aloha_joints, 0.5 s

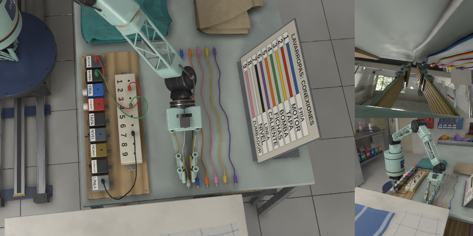R joints 35 64 76 -104 53 -41, 788 -863 34, -2 -94 -34, 100 -2 0, 20. Torso joints 13. Base. Camera 645 -1233 1686, 7 33 -94, 99 -11 4
[0.619, 1.121, 1.331, -1.816, 0.927, -0.711, 0.11, 0.013, 0.000, 0.000, 0.000]

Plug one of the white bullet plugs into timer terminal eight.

[0.619, 1.135, 1.325, -1.821, 0.929, -0.706, 0.11, 0.013, 0.000, 0.000, 0.000]
